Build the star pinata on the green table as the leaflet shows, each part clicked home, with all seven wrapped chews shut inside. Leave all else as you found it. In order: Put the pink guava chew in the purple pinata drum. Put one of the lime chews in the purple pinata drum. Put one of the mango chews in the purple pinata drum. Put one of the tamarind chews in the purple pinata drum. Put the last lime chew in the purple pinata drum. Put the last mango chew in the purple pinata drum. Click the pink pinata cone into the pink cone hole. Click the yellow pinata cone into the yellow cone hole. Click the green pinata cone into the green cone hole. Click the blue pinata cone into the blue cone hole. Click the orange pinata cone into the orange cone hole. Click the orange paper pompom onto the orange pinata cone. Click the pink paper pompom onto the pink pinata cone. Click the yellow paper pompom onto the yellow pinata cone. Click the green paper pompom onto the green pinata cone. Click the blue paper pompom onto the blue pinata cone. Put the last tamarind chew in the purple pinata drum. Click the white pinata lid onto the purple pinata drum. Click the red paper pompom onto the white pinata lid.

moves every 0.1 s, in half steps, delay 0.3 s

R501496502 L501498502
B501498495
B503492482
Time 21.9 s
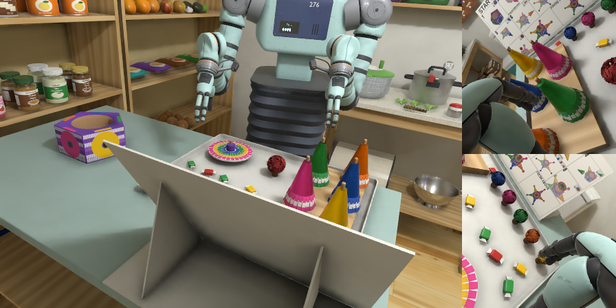C527 R485579468500600500482500402080t513490603i518589604m503590605e490578550 L574574461500600500518500598081t513510603i518411604m503411605e610578530

B506484465
B509477451
B511472441
R492502501 B511470437
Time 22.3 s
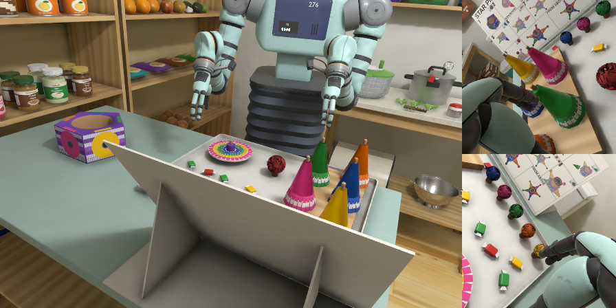C527 R481579471499600500478500402080t513490603i518589604m503590605e488578551 L569574461499600500522500598081t513510603i518411604m503411605e607578528

B511471438
B510474444
B508479455
B505486470
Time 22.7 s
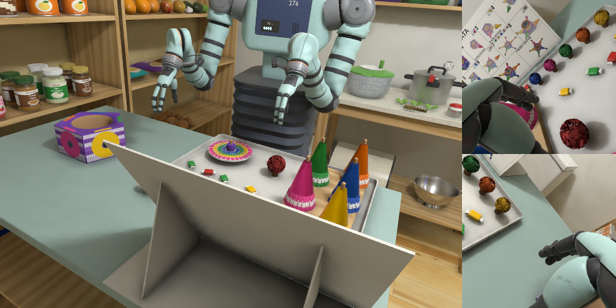C527 R451580485500600500461500408080t513490603i518589604m503590605e475578563 L536574459500600500539500592081t513510603i518411604m503411605e589578520

B502494487
hold
hold
hold
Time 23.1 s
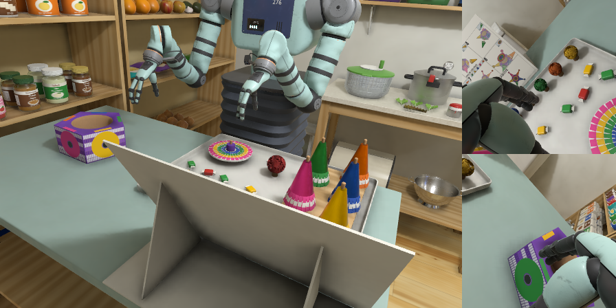C527 R434579499500600500450500413080t513490603i518589604m503590605e467578574 L516574463500600500550500587081t513510603i518411604m503411605e573579516

hold
L497496502
L500496503
hold
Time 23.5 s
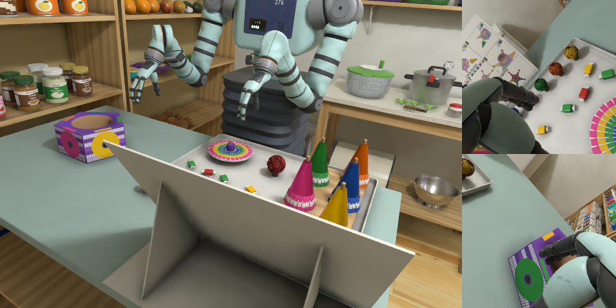C527 R435579498500600500450500413080t513490603i518589604m503590605e467578574 L517574462500600500550500587081t513510603i518411604m503411605e572578516

hold
hold
R503498500
R501508502e508512494 L501508502e521510471
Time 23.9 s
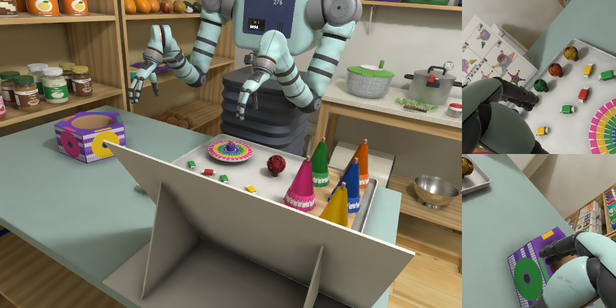C527 R434579498500600500450500413080t513490603i518589604m503590605e467578574 L516574463500600500550500587081t513510603i518411604m503411605e572578516

R501526502e516532489 L501526502e542526441
R503540500e520546486 L503540500e546536429
R502544499e521550485 L502544499e546532426
R500540500e523548484 L502542499e544524423
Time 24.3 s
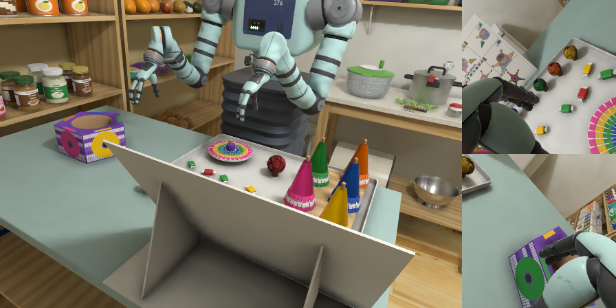C527 R435581498500600500450500413080t513490603i518589604m503590605e467578574 L516576463500600500550500587081t513510603i518411604m503411605e575579513

R501532502e524544478 L503532500e524526447
R502516503e526534474 L502516503e500526478
Re519514479 L501500504
hold
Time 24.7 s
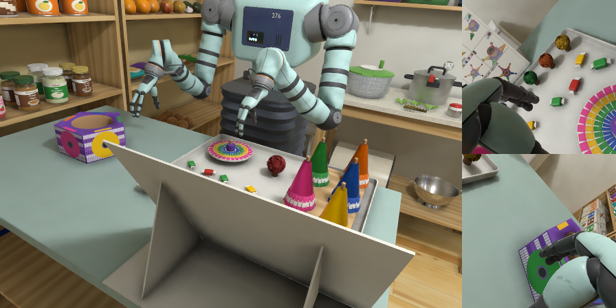C527 R435592498500600500450500413080t513490603i518589604m503590605e472589571 L516586462501600500550500587081t513510603i518411604m503411605e585586497

hold
hold
hold
L502498499
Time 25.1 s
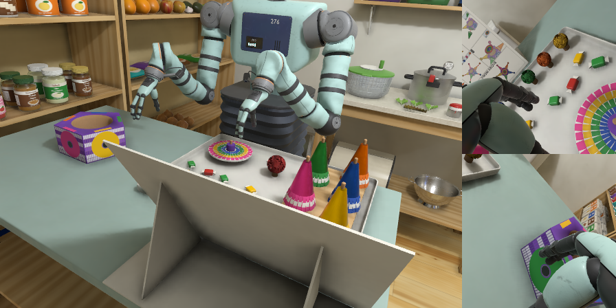C527 R435593498500600500450500413080t513490603i518589604m503590605e476593567 L516587463500600500550500587081t513510603i518411604m503411605e585590494

L506498488499502498500e513492484
L517498471500504497500e529482461
L530494449499506496500e547466438
L543484429500506493500e563448419
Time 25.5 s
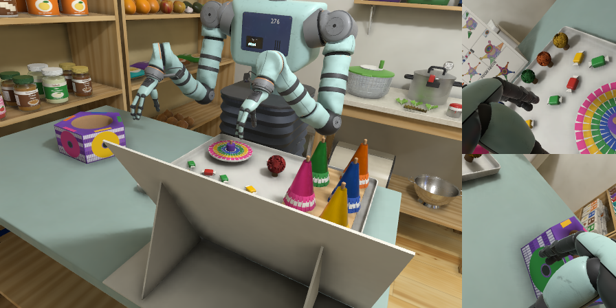C527 R435593498500600500450500413080t513490603i518589604m503590605e476593567 L517587462500600500550500587081t513510603i518411604m503411605e585589494

L555466411501504494500e575426408
L563444405e581406409
L568422409e582392418
L567406419501496502500e576386434
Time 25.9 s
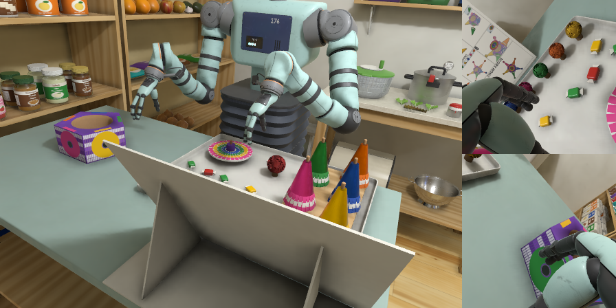C527 R435593498500600500450500413080t513490603i518589604m503590605e476593567 L524585449505600500554498584081t513510603i518411604m503411605e595582481

L561398433502494506500e567390453
L550404453500494507500e554406472
L535424470497496507500e539430485
L520454486498498504500e523460494
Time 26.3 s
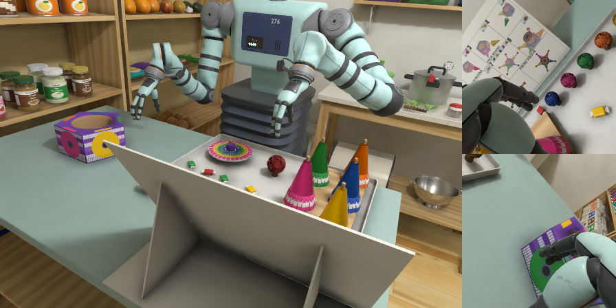C527 R435593498500600500450500413080t513490603i518589604m503590605e476593567 L538568429504600501552497585081t513510603i518411604m503410605e612559464

L507480495
hold
hold
hold
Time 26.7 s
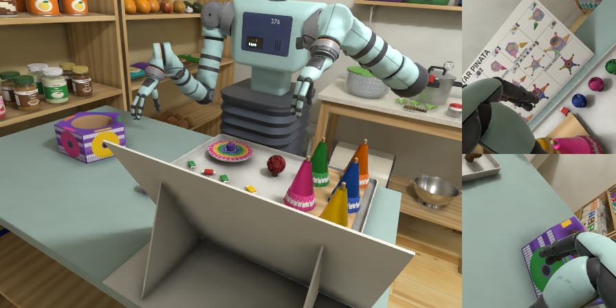C527 R435593498500600500450500413080t513490603i518589604m503590605e476593567 L545555423500600500550500586081t513510603i518411604m503410605e622543460

L501498504
hold
R488492496500504500500t500505501i500495501m500494500e482494495 L498508514500502500500t500495501i500505501m500506500
R466480482500512500500t500511501i500489501m500489500e450486488 L495528531500510500500t500489501i500511501m500511500
R443472471500520500500t500506501i500496501m500497500e420478480 L493546549500518500500t500489501i500512501m500512500
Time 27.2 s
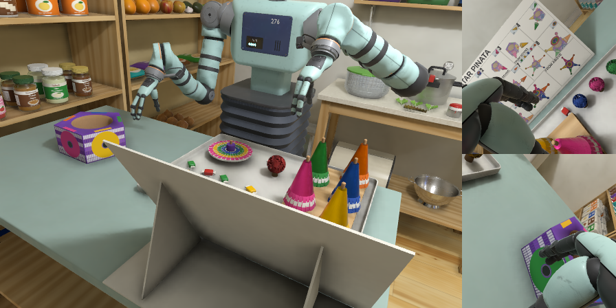C527 R435593498500600500450500413080t513490603i518589604m503590605e476593567 L545555423500600500550500586081t513510603i518411604m503410605e622543460

R426470464500526500500i500499500m500499500e403468477 L489560561500522500500t500488500i500511500m500512500
R414470458498528501500t500502500i500497500m500496500e409458471 L489566568500524500500t500497500i500499500m500501500
R409474454498528501500t500504500i500497500m500497500e430454459 L491568570500526500500t500495500i500503500m500502500
R408482452498526501500t500501500i500500499e443454454 L491568570500526500500t500498500i500501500m500502500
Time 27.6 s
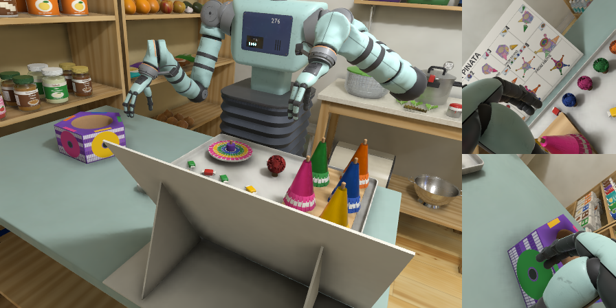C527 R428590494500600501443501418071t513498605i518581606m503582605e466591565 L544561429500600500556500583067t513501605i518421606m503420605e623548463

R407490451498524501500t500501500i500501500m500499500e449452458 L492568569500526500500t500496500i500503500m500505500
R407496451497526502500t500505500i500497500m500497500e450448460 L492568569502526499500t500496500i500503500m500505500
R408500452497528502500t500501500i500498500m500499500 L491570570502526499500t500497500i500503500
R414504458500526503500t500505500i500495500m500498500 L491568567501524502500i500503500
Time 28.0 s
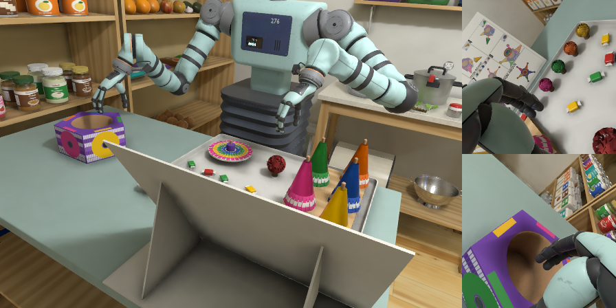C527 R408585484501600501427501431067t513500605i518579606m503580605e450581556 L542576444500600499571500570057t513495605i518426606m504425605e626560472

R425506462500526503500t500498500i500501500m500501500 L491564560501522502500t500497500i500501500m500502500
R443510471497522502500m500501500 L495558545500516500500t499500500i500501500m500501500
R465518481497514502500i500502500m500501500 L498550526500510500500t500498500i500501500m500501500
R481516491498508504500 L499532513t500501500m500499500
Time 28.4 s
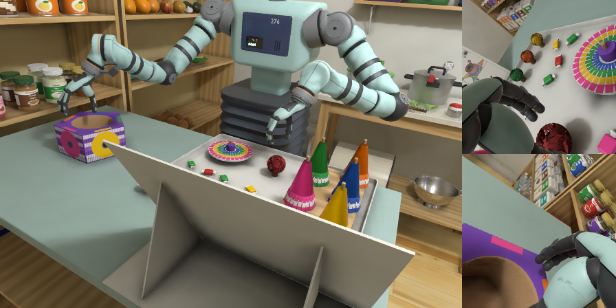C527 R388586473501600501415502447062t513503605i518577605m503578605e440568546 L540592458500600500583500555050t513491605i518429606m504430605e629570484

R493506497 L500512507
hold
hold
hold
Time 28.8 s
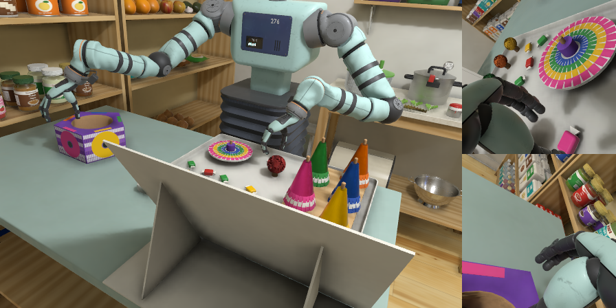C527 R379589468501600500409501458065t513501605i518578606m503579605e437561541 L539603465500600500588500548047t513490605i518430606m504431605e630575491

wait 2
R502496503 L501494502
hold
R502496503
hold
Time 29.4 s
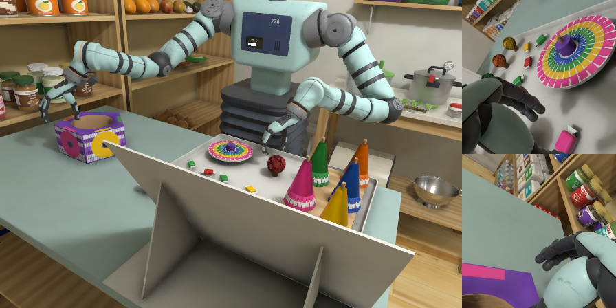C527 R379590468500600500409500458065t513501605i518578606m503579605e437561541 L539604465500600500588500548048t513491605i518430606m504430605e630575491

hold
R500508500t500502500i500498500m500497500 L500508500t500498500i500502500m500503500
R499522498t500504500i500496500m500495500 L502520499t500495500i500504500m500505500
R499528498i500496500m500495500 L503526500i500504500m500505500
R500526500t500504500i500496500m500495500 L503526500t500496500i500505500m500505500
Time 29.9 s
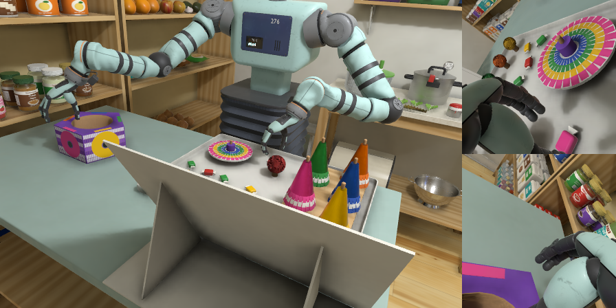C527 R379590468500600500409500458065t513501605i518578606m503579605e437561541 L539604465500600500588500548048t513491605i518430606m504430605e630575491

R501522502499500498500t500504500i500496500m500495500 L500524500t500496500i500505500m500505500
R502516503i500496500m500495500 L500520500t500496500i500506500m500505500
R501508502500500500500t500503500i500496500m500495500 L501516502t500496500i500506500m500505500
Rt500504500i500496500m500495500 L501512502t500495500i500506500m500505500
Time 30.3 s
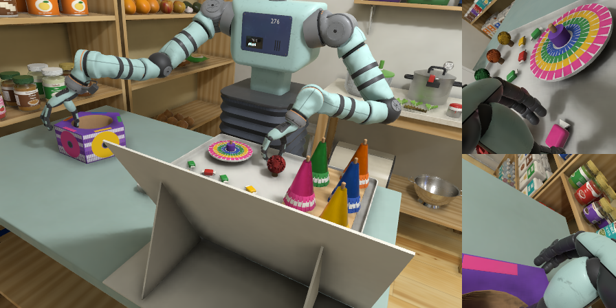C527 R379596467500600500409500458055t513505605i518573605m504573605e437562541 L539610464500600500588500548038t513486605i518435606m504436605e630576494

R501496502i500495500m500495500 L501506502t500495500i500507500m500505500
Rt500504500i500495500m500495500 Lt500495500i500507500m500505500
Rt500504500i500495500m500495500 Lt500495500i500507500m500505500
Rt500504500i500495500m500500499 Lt500495500i500507500m500505500
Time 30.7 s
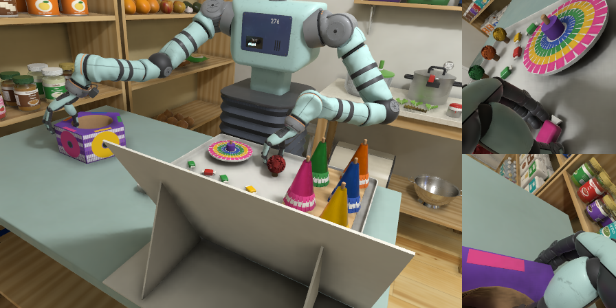C527 R379598467500600500409500458045t513509605i518568605m504566605e437562541 L539614464500600500588500548026t513481605i517443606m504442605e630577495

Rt500504500i500495500m500502500 Lt500500499i500502499m500505500
Rt500501500i500499500m500498500 Lm500506500
Rt500505499i500496499m500496500 Lt500494498i500506498m500501499
Rt500507499 Lt501488498i500509498
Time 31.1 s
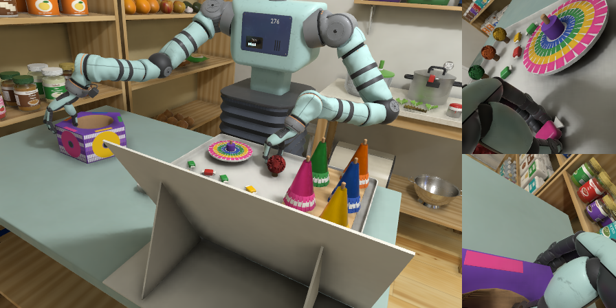C527 R379598467500600500409500458038t513513605i518563606m504564605e437562541 L539613464500600500588500548017t513478605i518448607m504448606e630577495

Ri500495499m500496499
Rt501505499i500496499m500497499 Lt501490498i500507498m500502499
Li499507498
hold
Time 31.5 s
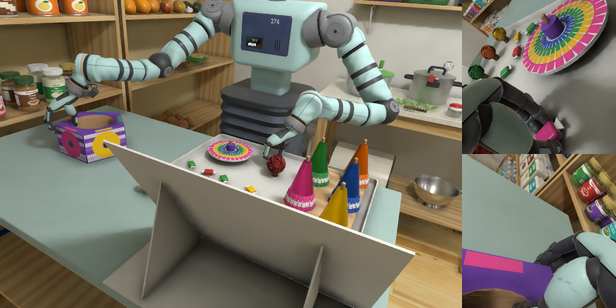C527 R379598467500600500409500458036t513513605i518562605m504562605e437562541 L539614464500600500588500548016t512478604i518450606m504449605e630577496

Rm500498500
R500494503
hold
hold
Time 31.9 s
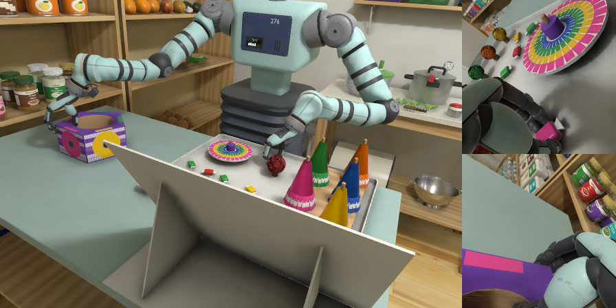C527 R379598467500600500409500458036t513513604i518562605m503562605e437562541 L539614464500600500588500548016t512478605i518450606m504449605e630577495

hold
R510496498500492500500
R520496493500484500500
R530496491500474500500 Lt503490498
R540496487500466500500
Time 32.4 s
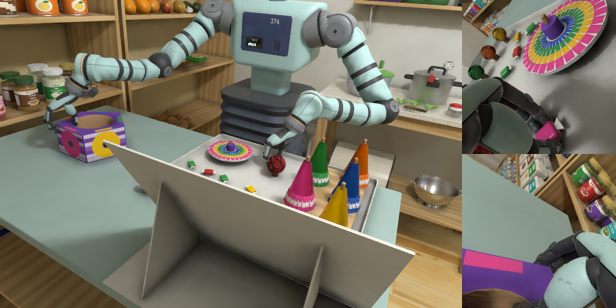C527 R378598467500600500409500458036t513513604i518561605m503562605e437562541 L539614464500600500588500548016t512478605i518450606m504449605e630577495

R542496487500464500500
R542496487500464500500t499507500
R545498488499464498500t499508499m500497499
R546496490499464498500i499496500
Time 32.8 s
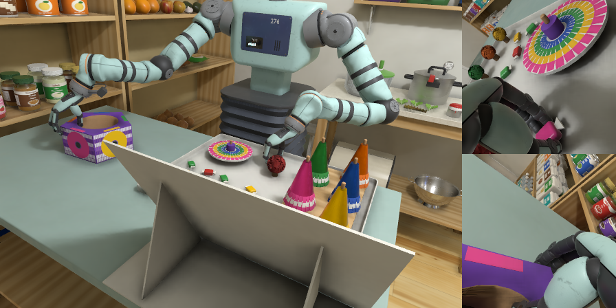C527 R385598465500600500419500442036t514513604i518561605m503562605e438565543 L539614464500600500588500548016t513478605i518450606m504449605e630577495

R548496491502464499500t498507499
R549496493502464499500m501497499
R550496494499464498500i500495499
R550496494499464498500
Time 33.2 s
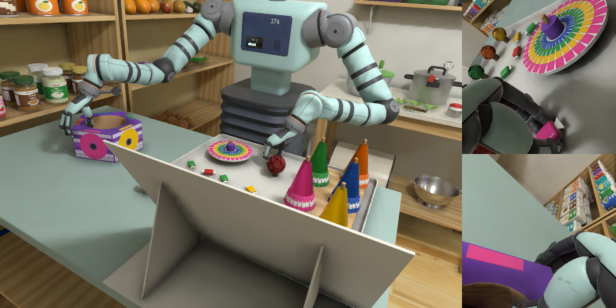C527 R394598462500600500438500422035t514514604i518562605m503562605e439568546 L539614464500600500588500548016t513478605i518449606m504449605e630577495

R551498496500464500500
R552498498500464497500
R552496500500462497500
R551496503500462500500
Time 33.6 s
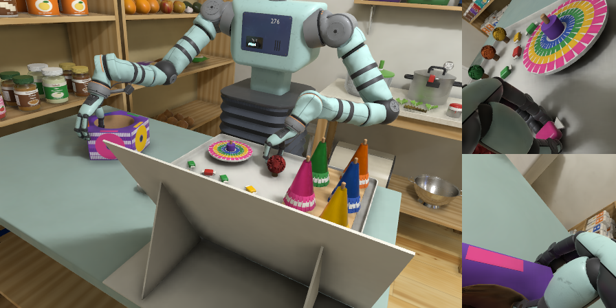C527 R405598460500600500461500408035t513514604i518561605m503562605e441570547 L539613464500600500588500548016t513478605i518449606m504449605e630577495

R551496503500464500500
R552496505500464497500
R552498508500464497500
R552498508500464500500
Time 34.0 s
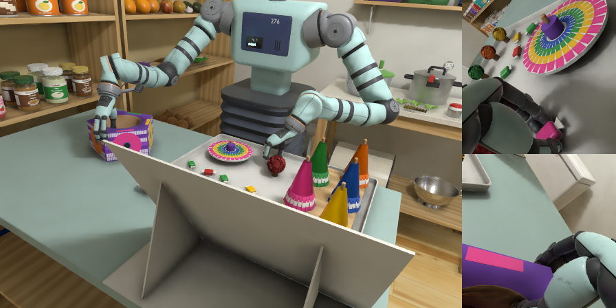C527 R416598459499600500488500401035t513514604i518561605m504562605e442572549 L539614464500600500588500548016t513478605i518449606m504449605e630577495

R551496510502464499500
R551496513502464499500
R551498513500464500500
R550498516499462498500
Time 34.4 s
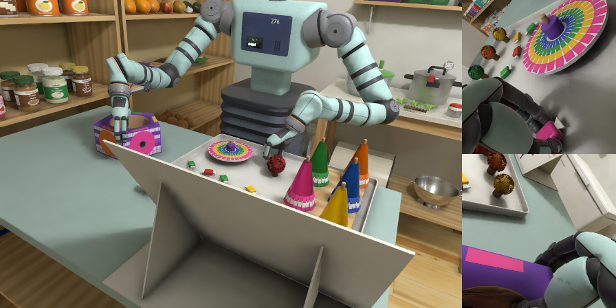C527 R428598460499600500516500401035t513514604i518561605m504562605e443573550 L539614464500600500588500548016t513478605i518449606m504449605e630577495

R549496517500464497500
R550496519502464499500
R548498520502464499500
R545498522502464499500
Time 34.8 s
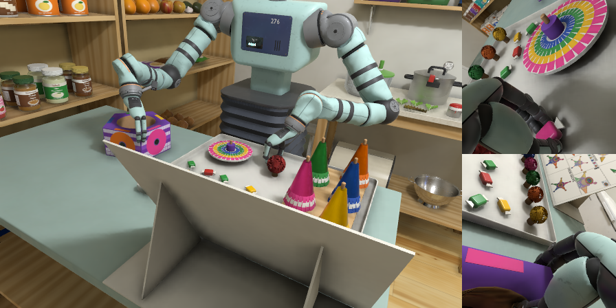C527 R439598463499600500542500409035t513514604i518561605m504562605e444574551 L539614464500600500588500548016t513478605i518449606m504449605e630577495

R543496523502464499500
R544498525502464499500
R543498526500464500500
R541498527500462500500
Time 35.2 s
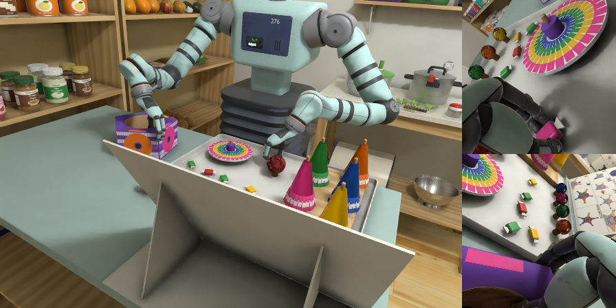C527 R450598467500600500565500424035t513514604i518561605m504562605e444575551 L539614464500600500588500548016t513478605i518449606m504449605e630577495

R541498527502462499500 Lt501490498
R538496527502466499500
R529496524502472499500
R520498518502480499500
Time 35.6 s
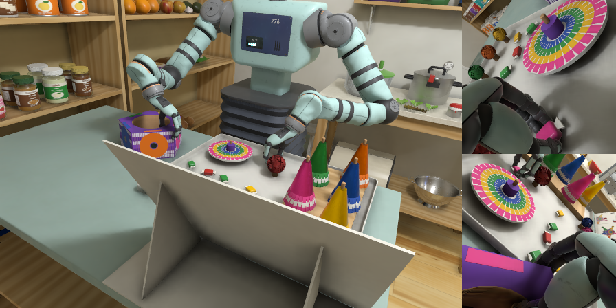C527 R459598472499600499584500445035t513513604i518561605m504562605e444575552 L539614464500600500588500548016t513478605i518449606m504449605e630577495

R511498509502488499500t500506499i499497499
Rt500505500
R501496502500500500500i500498500
Rm500498500e506504498
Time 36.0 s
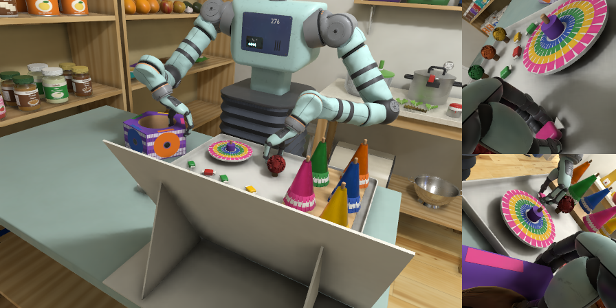C527 R466598477499600500593500464035t513513604i518561605m504562605e444575552 L539614464500600500588500548016t513478605i518449606m504449605e630577495

hold
hold
Rt500504499 L500478503
R500494503t500501500i500499500m500499500 L495456503499502498500
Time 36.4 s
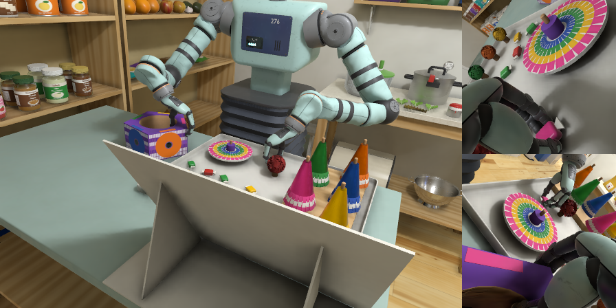C527 R466598477500600500594500466036t513513605i518562605m504562605e444575551 L539614464500600500588500548016t512478605i518449606m504449605e630577495

Rt500499500i500501500m500501500 L477444506e474500474
R501492502t500499500i500502500m500502500 L456438511497502500500e450510464
R500480503t500498500i500502500m500502500 L435440516497504500500e428514453
R497464502t500498500i500503500m500503500 L421446519499504498500
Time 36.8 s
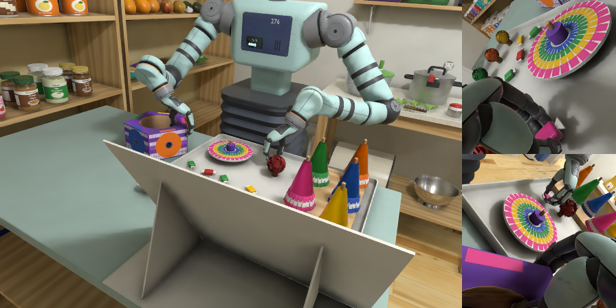C527 R466598477500600500594500466036t513513605i518562605m503562606e444575551 L539609465500600500588500547016t512478605i518449606m504449605e630576493

R485448506500506500500t500495500i500507500m500507500 L412448520497504500500
R469442515500514500500t500490500i500512500m500511500 L407454521497506500500
R447458522500524500500t500490500i500512500m500512500 L407462524497506500500
R430478529500532500500e474498543 L405470525497504500500
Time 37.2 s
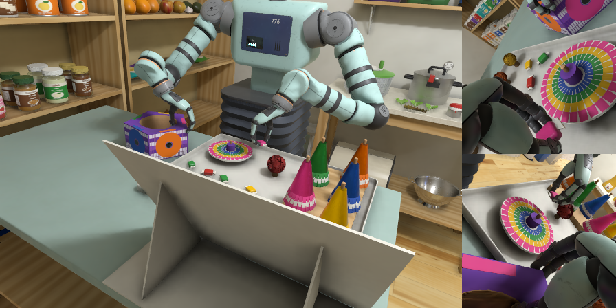C527 R466594477500600500594500466041t513511605i518564605m503564606e442573550 L526597467501600498589500545016t513478605i518449606m504449605e615579484

R423486532500536500500t500497500e480502548 L404478523497504500500
R421488533500536500500e477498548 L404484523497504500500
R422490532500534500500e479496547 L404490523497504500500
R423490530500534500500e481496543 L403492522498504501500
